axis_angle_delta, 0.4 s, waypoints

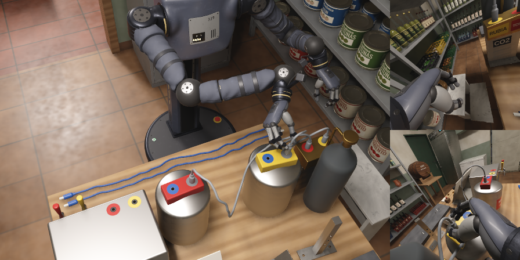R 682 51 1103, 81 16 -57, 23 -97 4, 24, tips 15 28 124, 24 66 125, 6 66 125, -10 40 67, -21 39 60. L 460 367 931, 18 -14 -97, -90 -42 -10, 28, tips 15 -25 124, 24 -69 125, 7 -69 125, -10 -40 66, -21 -39 60. Base. Camera 1265 -515 2165, -56 23 -80, 38 93 1

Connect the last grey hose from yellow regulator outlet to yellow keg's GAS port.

right position: 0.1 -0.1 0.2; rotation: -0.13 0.94 0.32 18.2; gripper: 2.4; thumb: 0.0 0.0 0.0; index: 0.0 0.0 0.0; middle: 0.0 0.0 0.0; ring: 0.0 0.0 -0.1; little: 0.1 0.0 -0.1
left position: 0.0 0.0 0.0; gripper: 2.8; thumb: 0.0 0.1 0.0; index: -0.1 -0.1 0.1; middle: 0.0 0.0 0.0; ring: 0.0 0.0 0.0; little: 0.0 0.0 0.0
base: 0.0 0.0 0.0
